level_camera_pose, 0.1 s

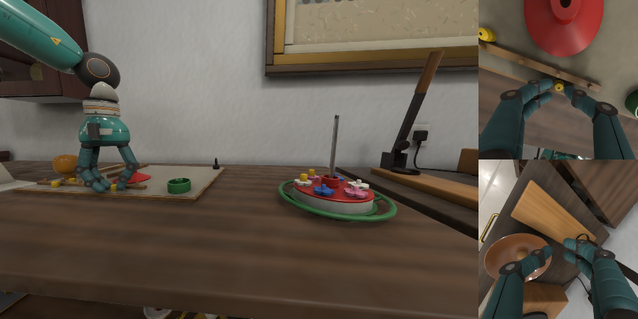R 520 -15 294, -13 92 38, -53 -39 75, 15, tips 0 -17 145, 12 16 147, -12 16 147. L -288 116 347, 0 100 -2, 98 1 19, 17, tips 0 18 146, 12 -17 147, -12 -17 146. Base. Head 31 10. Camera 145, 0 17 99, 100 0 0
R630496324487592538447461575015t500500500i500500500m500500500 L428529337500600498598501519017t500500500i500500500m500500500 B500500500 E500500

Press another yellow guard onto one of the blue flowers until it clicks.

L428529337500600498598501519007t500494500i500506500m500505500 E499500
